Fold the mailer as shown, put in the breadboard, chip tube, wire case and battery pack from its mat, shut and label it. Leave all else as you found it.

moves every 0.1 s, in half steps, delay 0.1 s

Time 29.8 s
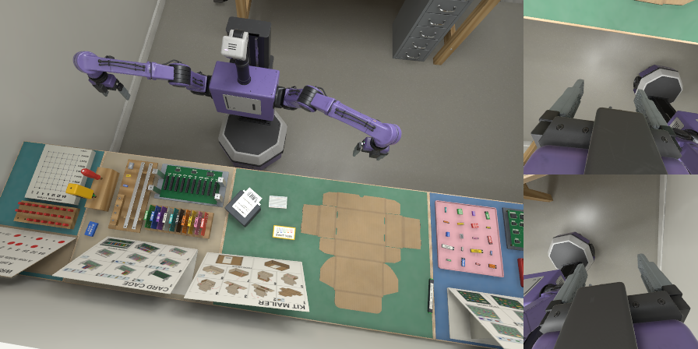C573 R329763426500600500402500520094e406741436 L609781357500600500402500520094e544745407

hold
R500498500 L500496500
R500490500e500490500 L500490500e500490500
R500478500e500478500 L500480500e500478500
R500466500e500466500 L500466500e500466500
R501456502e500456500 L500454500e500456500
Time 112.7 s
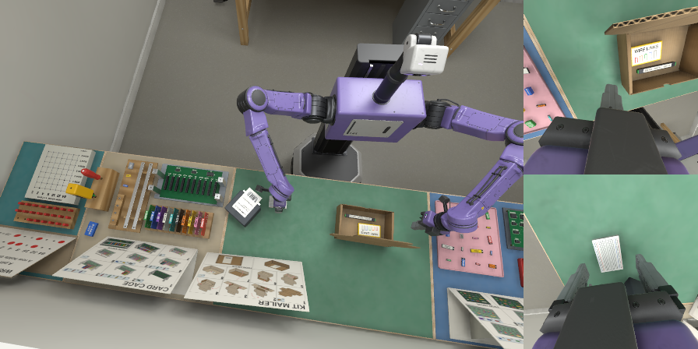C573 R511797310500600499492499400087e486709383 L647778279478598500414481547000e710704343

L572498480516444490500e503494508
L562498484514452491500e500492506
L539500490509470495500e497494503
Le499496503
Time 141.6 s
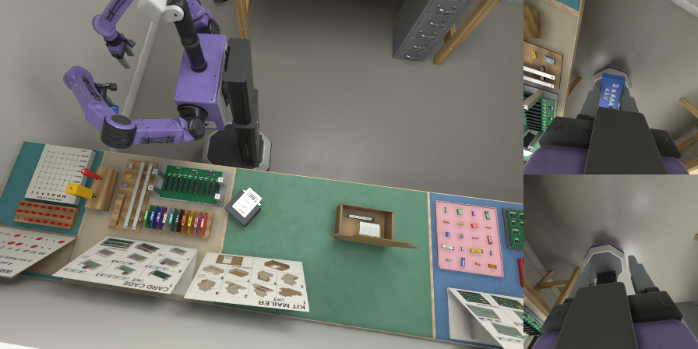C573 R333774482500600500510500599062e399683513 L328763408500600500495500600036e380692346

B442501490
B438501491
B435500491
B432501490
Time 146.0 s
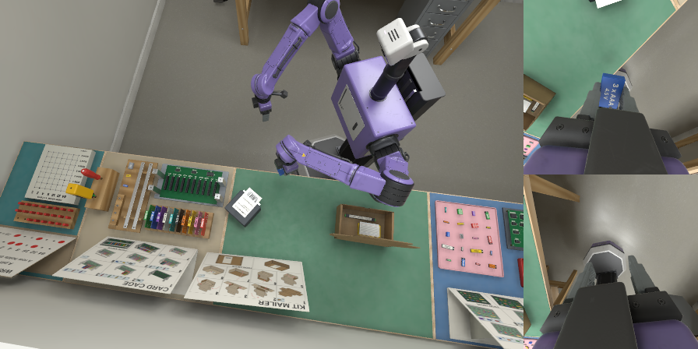C573 R496774404500600500471500596062e549683461 L520763333500600500458500591036e591692298

B490499585
B489499585
B489499584
B490499584
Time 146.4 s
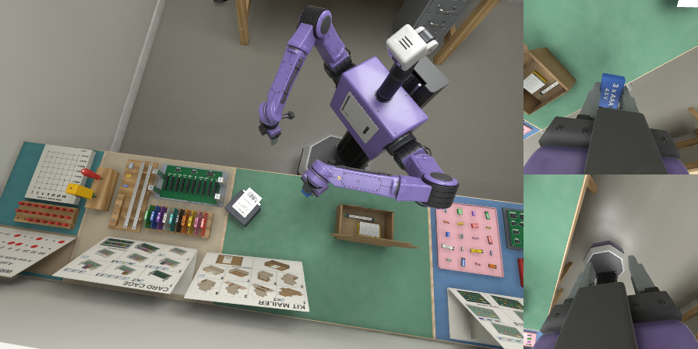C573 R504774375500600500448500585062e541683443 L545763312500600500436500577036e622692296

B490499583
B490499580
B491499577
B491499574
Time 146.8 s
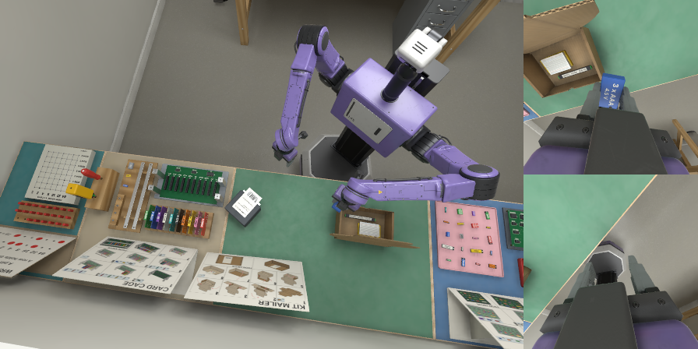C573 R518774349500600500429500570062e538683424 L574763299500600500419500559036e653692302

B491499570
B492499565
B493499561
R498500501 B493499556
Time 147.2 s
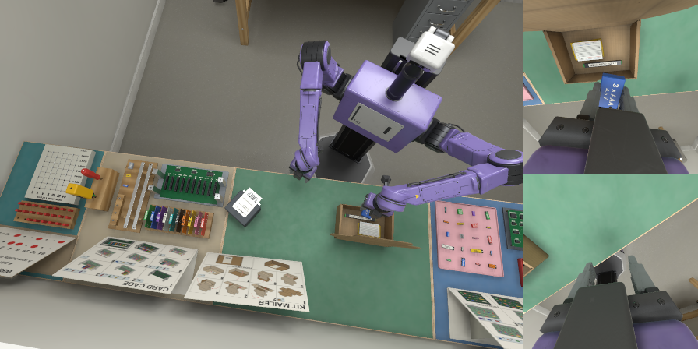C573 R535774331500600500416500554062e539683408 L600763293500600500409500541036e677692313

B494500550
B495500544
L498498501 B495500538
R498500501 B496500532
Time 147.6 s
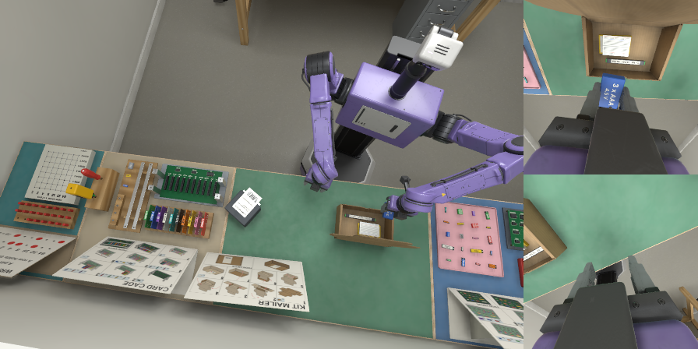C573 R549774320500600500409500541062e541683396 L619763292500600500404500527036e693692324

R499500503 B497500525
L498500501 B498500518
R496500501 L496500499 B499500511
hold
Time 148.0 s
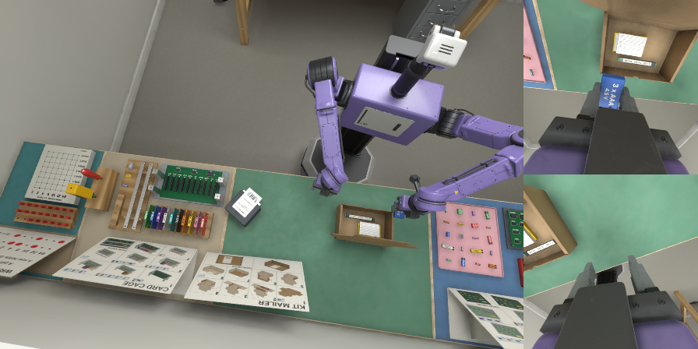C573 R556774316500600500406500534062e543683391 L627763293500600500402500520036e700692331

hold
hold
hold
hold
R499496475492494490460 L480510499
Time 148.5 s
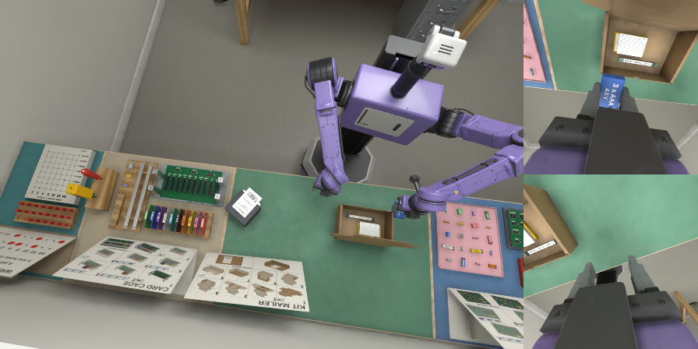C573 R556774316500600500406500534062e543683390 L627763293500600500402500520036e700692331

R497492446484488478460 L456520495
R493486409474482463460 L424536491500498500500
R489482381466476453477 L402546487
R487476364462474448500 L388552485500496500500e393524464
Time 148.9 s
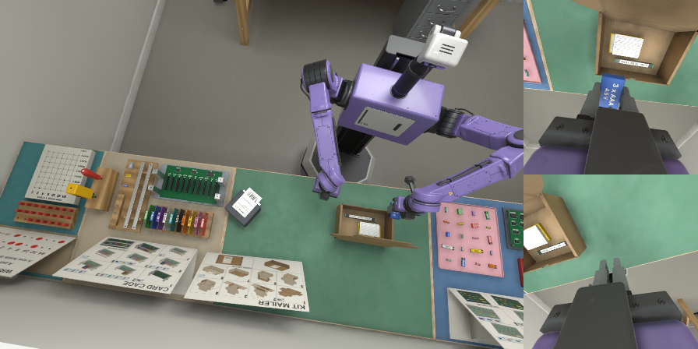C573 R556773309509599494405511529011e538686389 L622765292500600500402500520036e695692329

R487472358462474448500 L384556485e390534465
R487468358467480457500 L384560485e388542468
R490472366476486468500 L388564485499498503500e391548474
R502486393484492480500 L406580481e404556475
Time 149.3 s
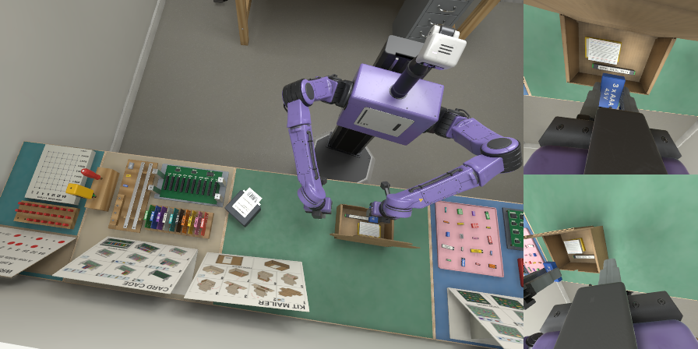C573 R554769287538590479409541510000e525700380 L604774290501600500402501518036e677697324

R514502427 L428596477499498503500e420564474
R518508462 L456612473e440566470
R513506483 L477618472e458566471
L491610476e470560475
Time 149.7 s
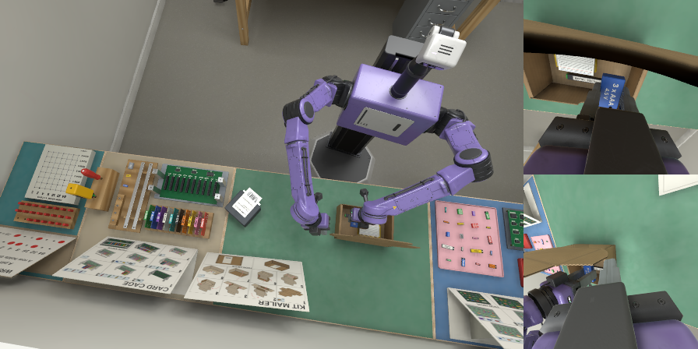C573 R555768273546585475413549504000e527709370 L590789286500600501401500517036e662706319

L495594481e478552480
L499566485e486538486
L499542492e490524491
L501522497e496512495
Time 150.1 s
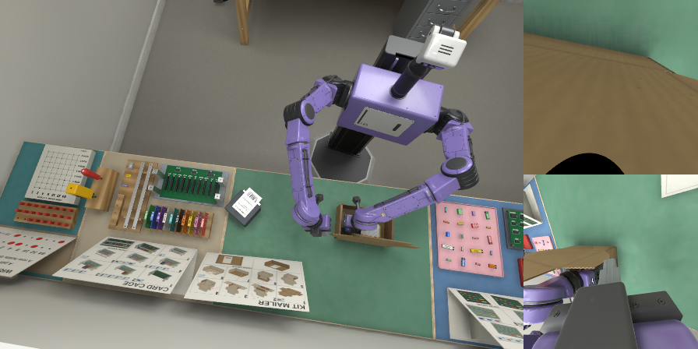C573 R555768272546585474413549504000e527710369 L589805283500600500401500517036e658715316

L500512500
hold
L500502500500500500510
L500498500500500500508
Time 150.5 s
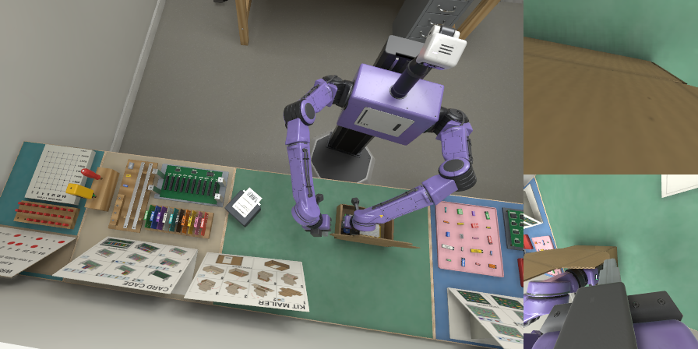C573 R555768272546585474413549504000e527710369 L589808282500600500401500517036e658717315

L501494502
L502478506
L502458510
L504422516
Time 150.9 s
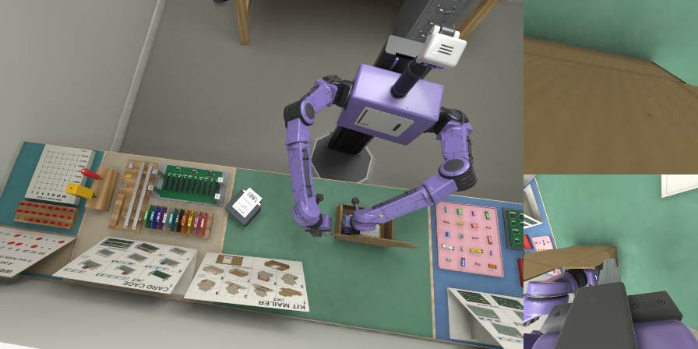C573 R555768272546585474413549504000e527710369 L589807282500600500401500517044e658716315

L506390523e527442522
L521372522499500503500e549432525
L540374515498500507500
L573400495497502516500
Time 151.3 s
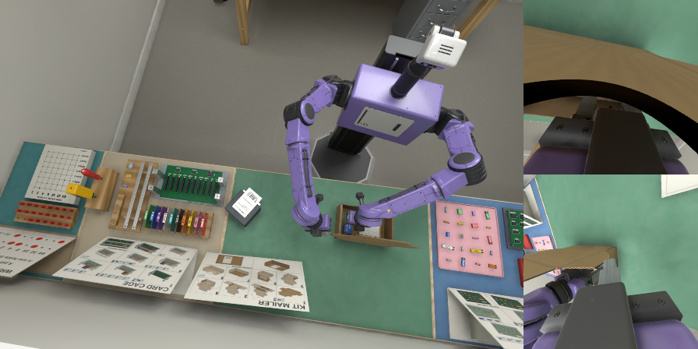C573 R555768272547585474413549504000e527710369 L590792285499600499401499517044e662708319

L602430476496502523500
L622456462496502529500e667484503
L629468458494504532460e677506506
L629472458495504534460e677526513
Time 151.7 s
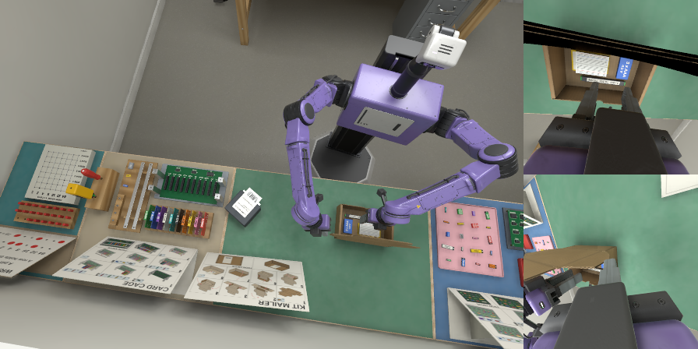C573 R555768272547585474413549504000e527710369 L604778283488599497402489518044e682699321

L629474458493504532467e672540523
L631476457493504532500e665556532
L630474455493504532500e653570540
L632474454494504532500e640582545
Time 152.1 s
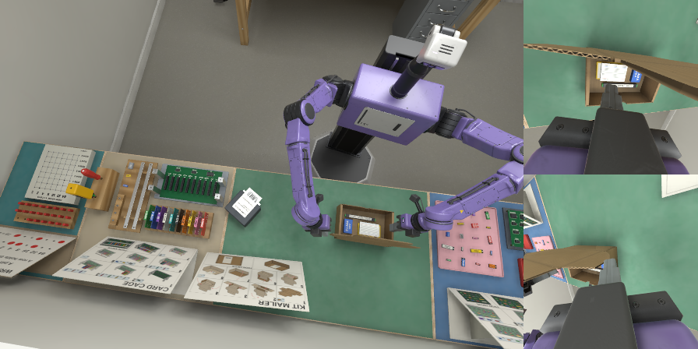C573 R555768272547585474413549504000e527709369 L625773276469595494406471521000e711705324

L627474450494502532500
L603472431494502525500
L569470415495502521500
L526484420
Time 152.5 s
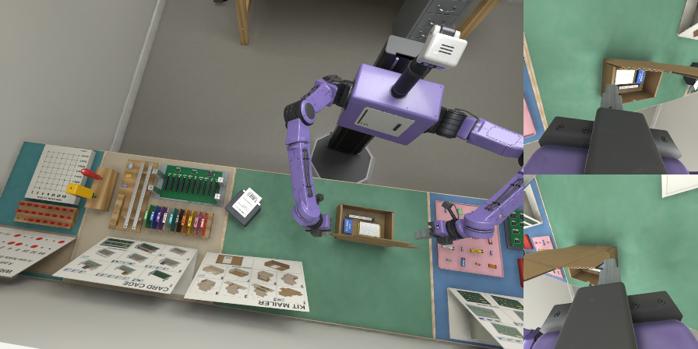C573 R556768272546585474413549504000e527709369 L645769267452587491414455523000e731718331

L494502443
L484508468
L489506487
hold
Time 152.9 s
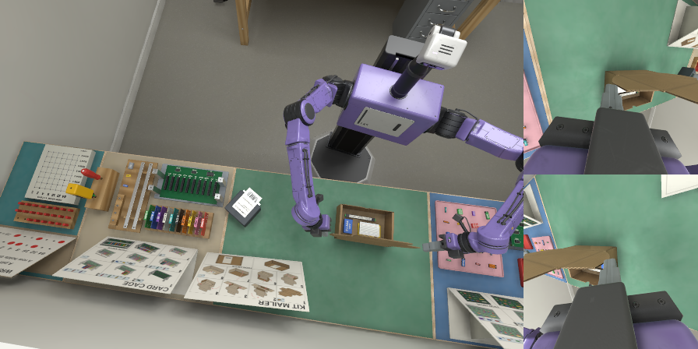C573 R555768272546585474413549504000e527709369 L647768257448585491416451525000e729718328

hold
hold
R500500500
R506500498 L494500500
R516500496 L484500504501498502500
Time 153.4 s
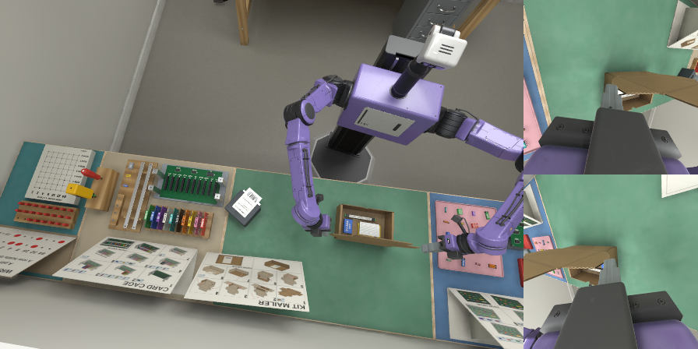C573 R555768272546585474413549504000e527709369 L647768256448585490416451525000e728718327

R522500496 L479500506
R522500496 L479500506
R518500502 L482500509
R513500512 L491500516
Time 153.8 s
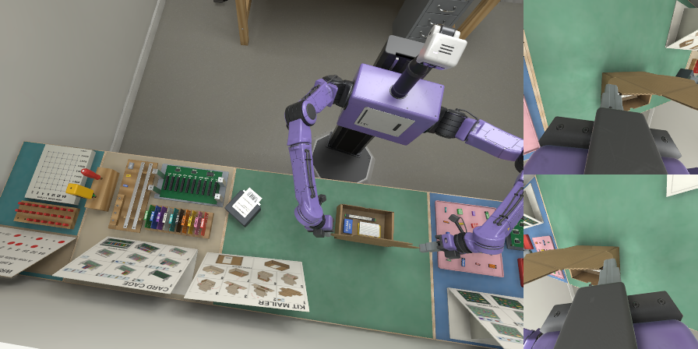C573 R558768271546585474413549504000e528709368 L644768257447585490416451524000e727717327

R515500524 L491500529
R521500535 L491500539
R529500540499498498500 L485500548
R535500543 L480500552e518506515
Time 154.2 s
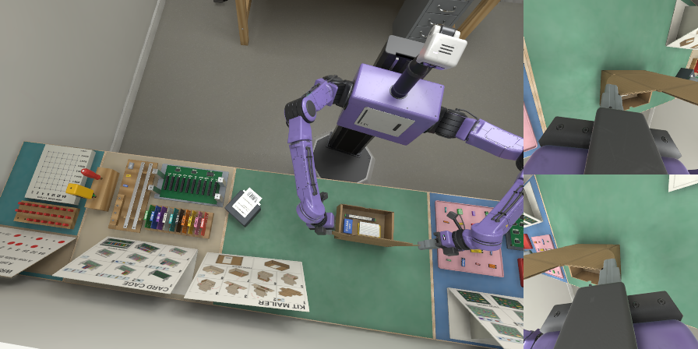C573 R559768274546585474413548504000e527707371 L644768260448585490416451524000e728717328

R545500541 L472500553e512504510
R550500537 L467500550
R554500532 L459500547
R557500522 L453500540
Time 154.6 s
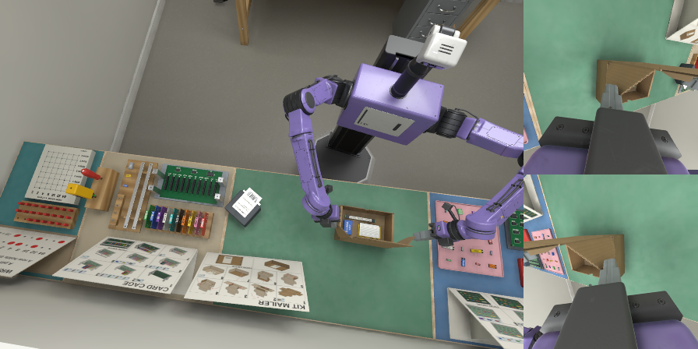C573 R565768281546585474413549504000e526703376 L640768268448585490416451524000e731717330

R558500513 L448500532
R557500505 L446500522
R549500499 L452500515
R533500499 L467500508
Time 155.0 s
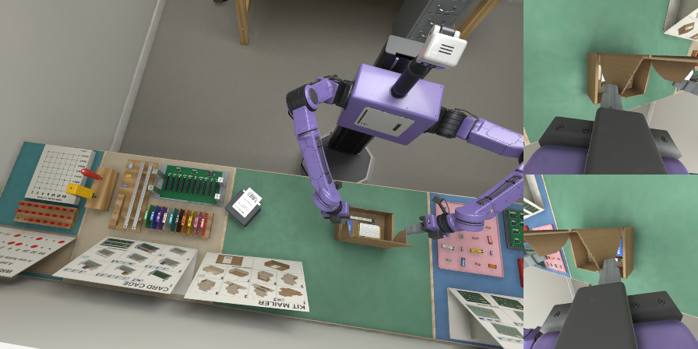C573 R575768284546585474413549504000e529700376 L633768274448585490416451524000e728714330

R506500498 L496500501
R471498502 L530500494
R442498498493494498500 L556500480494506502500e539538514
R425498487482482496500 L567500463486518507500
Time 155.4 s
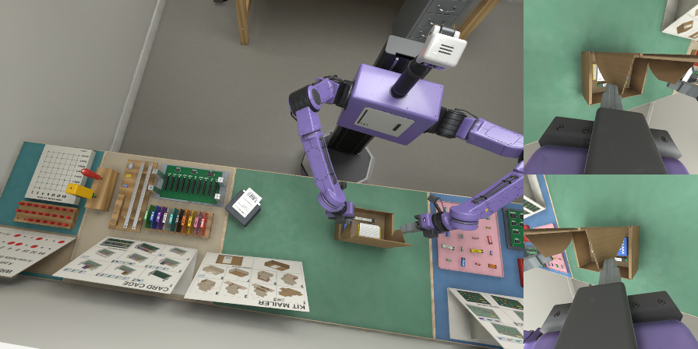C573 R577768283547585474413549504000e530699376 L630768274448585490416451524000e727713329

R425500474466462493500 L563500450468538518500
R434500464445440488500 L549498446451560528500
R454500461427424486500 L531498451436576536500
R476498464417416483500 L508498459426586542500
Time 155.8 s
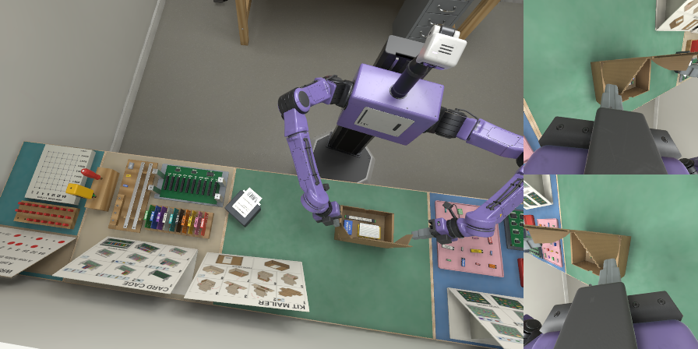C573 R566768280555578470416551480000e521707377 L640768268439578489427449545000e735723331

R494496466413412483540 L493496464422588543540
R503496467411412483540 L485496469421588546540
R506498470413414483540 L483496472423586545536
R506498475417418483527 L485498476426584544500
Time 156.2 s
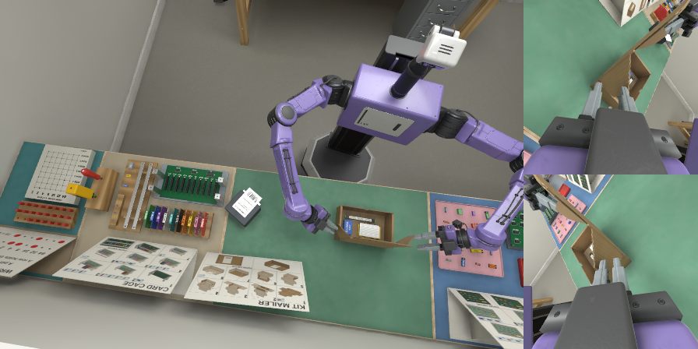C573 R564767274576558471445534424027e513726373 L640767262419558496471465589040e737733330

R512502481433434486500 L480500486440566534500
R526508489458458490500 L470506498461542522500
R537510497 L464508511
R541508507 L464506519
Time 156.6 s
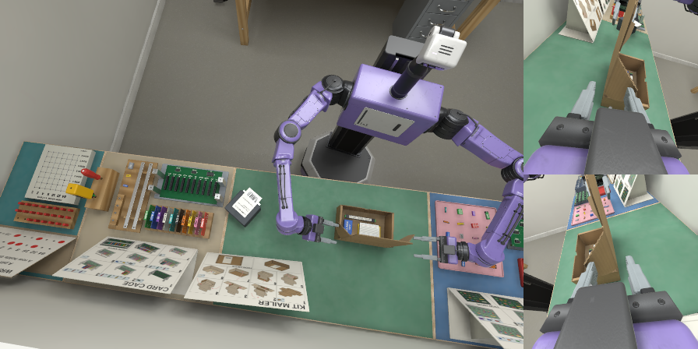C573 R565768271589542484481503402054e520739363 L637768258410542513513496599054e730737323

R539502509 L466502523
R538502510 L467500520
R536500506 L466500517
R537500503 L467500514
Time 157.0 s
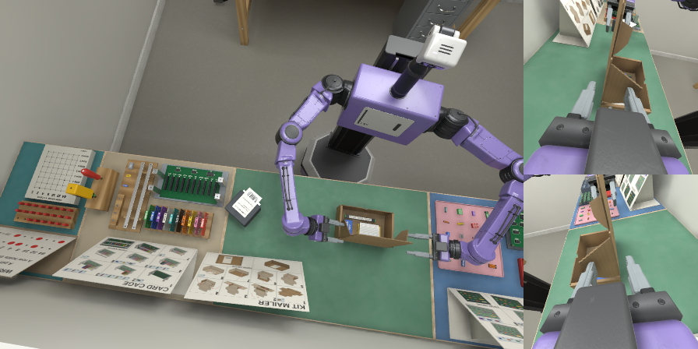C573 R572768272590541486484500401054e520740363 L632768262410541515516500599054e729737322

R535500502500500500496 L466500512500500500496
R534500500 L468500512
R528500496500500500493 L472500506500500500494
R519500489 L480500497
